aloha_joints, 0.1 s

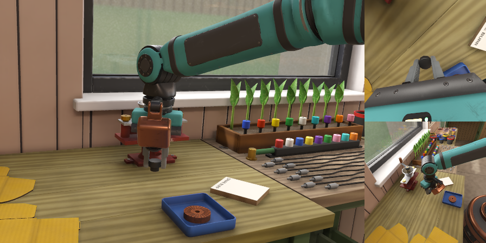R joints -26 8 100 0 71 -133, 659 295 65, 0 0 -100, -35 -94 0, 28. Camera -184 552 372, 91 -34 -23, -34 -94 7
[-0.458, 0.143, 1.750, 0.001, 1.244, -2.323, 0.26]

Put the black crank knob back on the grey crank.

[-0.419, 0.182, 1.600, 0.001, 1.355, -2.458, 0.00]
